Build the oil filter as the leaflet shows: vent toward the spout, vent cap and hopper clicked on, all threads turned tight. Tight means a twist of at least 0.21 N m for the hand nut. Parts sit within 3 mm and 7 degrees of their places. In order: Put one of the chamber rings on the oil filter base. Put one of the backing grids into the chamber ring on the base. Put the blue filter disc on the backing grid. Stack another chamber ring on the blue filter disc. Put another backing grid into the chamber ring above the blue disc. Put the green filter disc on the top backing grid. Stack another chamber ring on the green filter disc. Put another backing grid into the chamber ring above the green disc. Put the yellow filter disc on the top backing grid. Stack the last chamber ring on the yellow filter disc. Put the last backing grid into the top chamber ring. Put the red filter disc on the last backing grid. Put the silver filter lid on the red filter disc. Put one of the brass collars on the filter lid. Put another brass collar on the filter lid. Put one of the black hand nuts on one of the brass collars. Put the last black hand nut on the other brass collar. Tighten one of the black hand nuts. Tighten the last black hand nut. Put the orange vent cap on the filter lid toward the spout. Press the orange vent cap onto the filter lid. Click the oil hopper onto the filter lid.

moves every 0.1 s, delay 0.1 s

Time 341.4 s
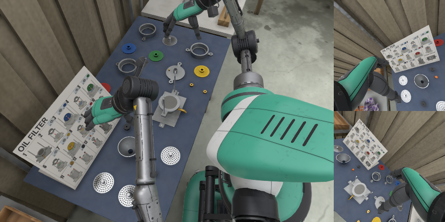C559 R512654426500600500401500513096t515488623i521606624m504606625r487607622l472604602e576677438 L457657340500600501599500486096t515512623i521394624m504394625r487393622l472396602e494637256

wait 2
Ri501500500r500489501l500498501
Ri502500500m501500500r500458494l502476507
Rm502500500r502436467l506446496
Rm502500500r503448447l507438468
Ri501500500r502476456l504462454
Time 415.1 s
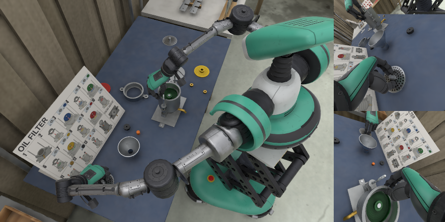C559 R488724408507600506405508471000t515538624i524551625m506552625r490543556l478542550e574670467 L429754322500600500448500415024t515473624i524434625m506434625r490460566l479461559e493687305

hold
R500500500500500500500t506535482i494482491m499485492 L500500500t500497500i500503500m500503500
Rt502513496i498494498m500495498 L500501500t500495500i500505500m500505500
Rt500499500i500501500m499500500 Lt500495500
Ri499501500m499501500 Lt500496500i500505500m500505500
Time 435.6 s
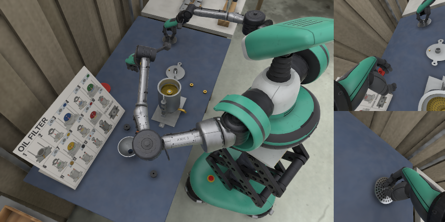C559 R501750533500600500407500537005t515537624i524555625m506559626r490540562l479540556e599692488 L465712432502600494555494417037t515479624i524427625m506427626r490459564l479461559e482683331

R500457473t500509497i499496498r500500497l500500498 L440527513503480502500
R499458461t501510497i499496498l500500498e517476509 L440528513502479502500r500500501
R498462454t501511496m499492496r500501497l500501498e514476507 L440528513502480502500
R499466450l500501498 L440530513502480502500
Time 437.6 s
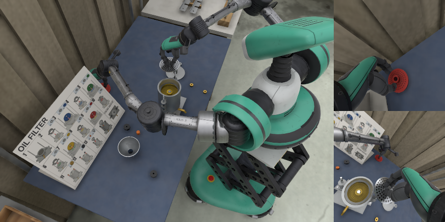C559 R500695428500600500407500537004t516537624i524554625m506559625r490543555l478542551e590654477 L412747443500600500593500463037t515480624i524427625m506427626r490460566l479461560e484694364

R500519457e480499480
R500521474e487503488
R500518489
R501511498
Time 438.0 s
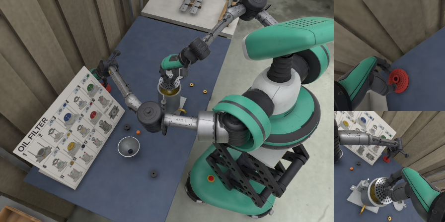C559 R500703412500600500407500537004t515537624i524554625m506559625r490543555l478542551e581654469 L412747443500600500593500463037t515480624i524427625m506427626r490460566l479461560e484693364

R501503500
hold
hold
hold
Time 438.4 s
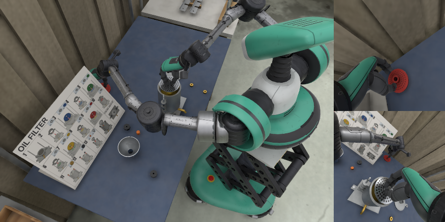C559 R500705412500600500407500537004t515537624i524554625m506559625r490543555l478542551e581655469 L412747444500600500593500463037t515480624i524427625m506427626r490460566l479461560e483694364

R500505499502500501500 L501509501
R500511499503500501500 L502517501
R500513499503500501500 L501517501
R500513499 L500512500
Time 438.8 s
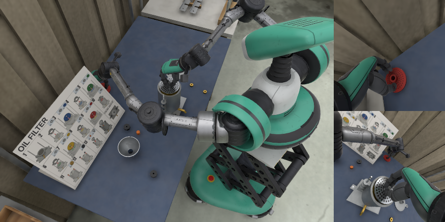C559 R500708412499600503407498537004t515537624i524554625m506559625r490543555l478542551e580655468 L413752444500600500593500463037t515480624i524427625m506427626r490460566l479461560e484695364

R500513499 L500506499
R500512500
R501512500
R501511500
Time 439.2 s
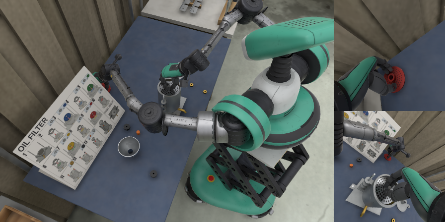C559 R500714412499600503407498537004t515537624i524554625m506559625r490543555l478542551e579657468 L413754444500600500593500463037t515480624i524427625m506427626r490460566l479461560e484697365

R500506500
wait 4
Rt500508498i499498500m500493497 Lt500497500i500503500m500503500
Rt500503499i500499500m500498499 L500500500t500492500i500508500m500509500
R501499500t500499500i500501500m500501500 Lt500488500i500512500m500512500
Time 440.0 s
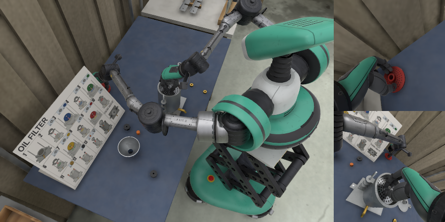C559 R500716412499600503407497537004t515537624i524554625m506559625r490543555l478542551e578659468 L413754444500600500593500463036t515479624i524428625m506427626r490460566l479461560e484697365

Rt500499500m500501500 Lt500499500i500501500m500501499
R500498500t500498500i500502500m500502500 L501500500t500491498i500504499m500504498r500500499l500500499
R500496500t500498500i500503500m500502500 Lt501483495i499507498m500507497r500500497l501500497
R500487500t500494500i500508500m500505500r500499501l500499501 Lt502477493i499512497m500512496
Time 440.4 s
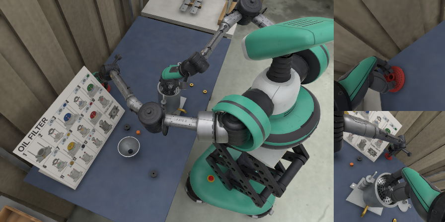C559 R500716412499600503407497537008t515535624i524555625m506561626r490543555l478542551e578659468 L413754444500600500593500463022t515472624i524434625m506435625r490460566l478461559e484697365

R502476502500502500500t500489500i500513500m500510500r500499502e505486498 Lt502480493r500500497
R508467511500511500500t500490500i500512501r500498506l501498505 Lt502480493i498511497m500511496r500500497l501500498
R515463522500521499500t500493500m500505500r500499504l501499503 Ll500500498
R518468529499527499500i500503500r500499507l501499506 Lt501487496i498507498m499509497r500500497l500500498
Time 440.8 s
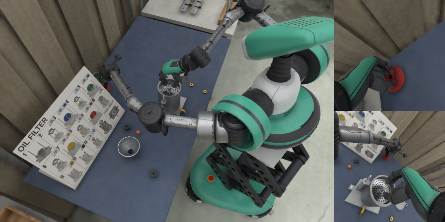C559 R502705415499600504412497547030t515525624i524569626m506570626r490541559l478540554e582652468 L413754444500600500593500463017t516469624i524437625m507436625r490460562l479461556e484697365

R516476534499531499500 Lt501486496r500500497l500500498
R510488536500533499500r500499505l500499504 Ll500499498
R504498537500534499500r500500502l500500502e499496496 Li499506498m500508497r500499497l500499498
R498509536500534499500r500500501e494501494
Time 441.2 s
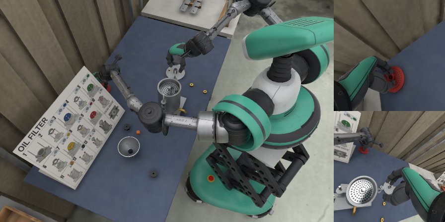C559 R508697428500600502436498577032t515523624i524570625m506571626r490540565l479539559e584649469 L413754444500600500593500463017t515469624i523437625m506437625r490460559l479460554e484697365

R494518536500534499500e489507493 L500497500
R492528535500534499500e487512493 L500486500r499499499l500499499
R492535535500533500500e484514491 L501473500500501500500
R495540534500533500500e485526497 L507459497500504500500
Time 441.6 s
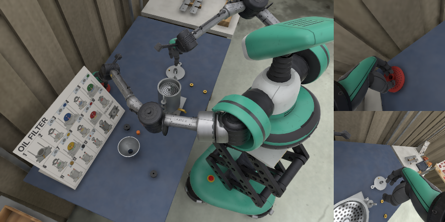C559 R506703443501600501482499598033t515523624i524570625m506571626r490540566l478539560e581651467 L413752444500600500593500463018t515470624i523437625m506437625r490459557l478459552e484696364

R498543534500533500500e485541502 L514450495500507500500r500498499l500499499
R503547533500534499500e487547503 L524449491500512500500t501484495i499507498
R507548532500533500500e491545503 L532451489500517499500t501482494i499508497m500510496
R510547528501530500500 L539455486499520499500t502480493i499509497
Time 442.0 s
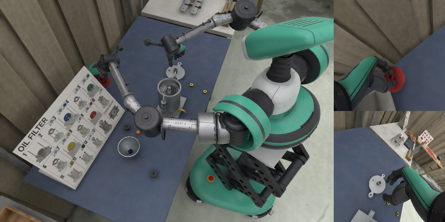C559 R504722458501600500531500595033t515523624i524570625m506571626r490540566l478539560e574666466 L418733442499600500589501454017t515469624i523437625m506437625r490457556l478458551e481690355

R511544524501526500500 L542458485499521499500t502479492m499511495
R508534516501518500500 L544460484500523499500
R504523509500510500500 L545462484500524499500t502479493
R502511503 L546463484499524499500e503488474
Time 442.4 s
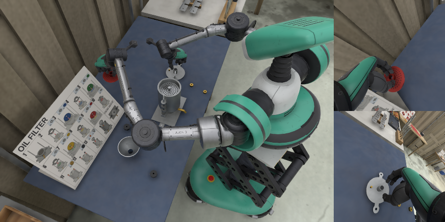C559 R508740468500600500564500577033t515523624i524570625m506571626r490540566l478539560e573680467 L435715436499600500571501429017t516469624i524437625m505437625r490457556l478458551e481685340

L547465484499524499500
L548466483500525499500
L549468483499526498500
L550469483499527498500
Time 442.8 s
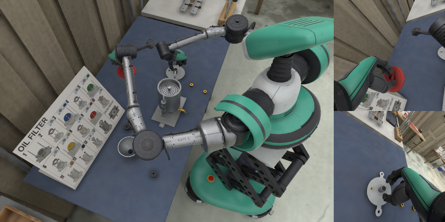C559 R508743469500600500566500575033t515523624i524570625m506571626r490540566l478539560e573682467 L455700429499600500542501409017t516469624i524437625m505437625r490457556l478458551e482681329

L551472482499527499500
L553477481500527499500
L554484481500528499500
L552499482499528499500e504498488
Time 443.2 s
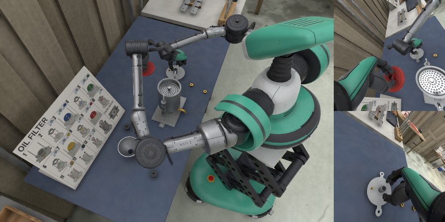C559 R508743469500600500566500575033t515523624i524570625m506571626r490540566l478539560e573682467 L477688422499600500504500400017t516469624i524437625m505437625r490457556l478458551e484679324

R500500500 L549514483499526498500
L537530487499520498500
L524539492500513499500
L512536496500506499500
